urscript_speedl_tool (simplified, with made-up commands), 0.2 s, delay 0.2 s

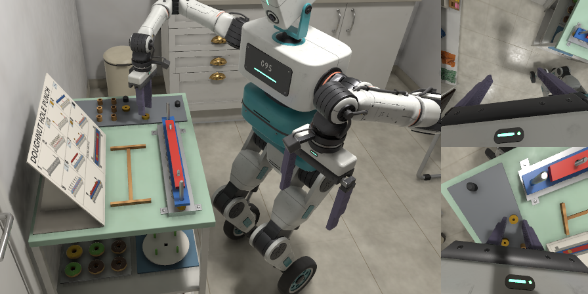R -225 914 1310, 0 100 -1, -32 -1 -95, 43. L 227 672 638, 0 100 0, -61 0 79, 128. Base. Camera 972, 4 64 77, 100 -6 0

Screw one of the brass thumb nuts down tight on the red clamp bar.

right: speedl(in_tool([-0.003, 0.002, 0.003, -0.02, 0.00, -0.04]), a=5)
right: rq_move(169)
left: speedl(in_tool([0.000, 0.000, 0.000, 0.00, 0.00, 0.00]), a=5)
left: rq_move(0)
set_base([0.000, 0.000, 0.00])
